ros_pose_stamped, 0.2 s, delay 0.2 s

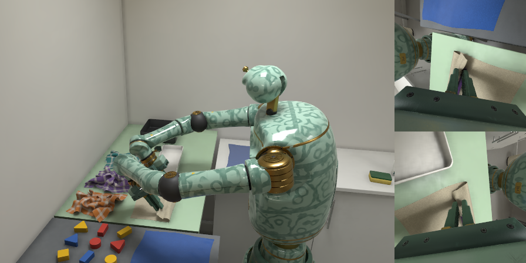R 508 -77 37, -58 -1 -81, -81 0 58, 10. L 504 93 40, -58 0 -82, 82 1 -58, 10. Base. Camera 208 1188 857, 13 -91 -40, -99 -15 3
right_pose: {position: {x: 0.5079, y: -0.0773, z: 0.0371}, orientation: {x: 0.674, y: -0.672, z: -0.213, w: 0.219}}
right_gripper: {position: 0.0095}
left_pose: {position: {x: 0.5041, y: 0.0933, z: 0.0395}, orientation: {x: -0.671, y: -0.677, z: 0.215, w: 0.214}}
left_gripper: {position: 0.0099}
base: {forward: 0.0000, left: 0.0000, turn_left: 0.000}

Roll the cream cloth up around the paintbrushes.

right_pose: {position: {x: 0.5159, y: -0.0770, z: 0.0327}, orientation: {x: 0.676, y: -0.670, z: -0.215, w: 0.218}}
right_gripper: {position: 0.0191}
left_pose: {position: {x: 0.5126, y: 0.0932, z: 0.0351}, orientation: {x: -0.670, y: -0.679, z: 0.210, w: 0.214}}
left_gripper: {position: 0.0184}
base: {forward: -0.0001, left: 0.0000, turn_left: 0.000}
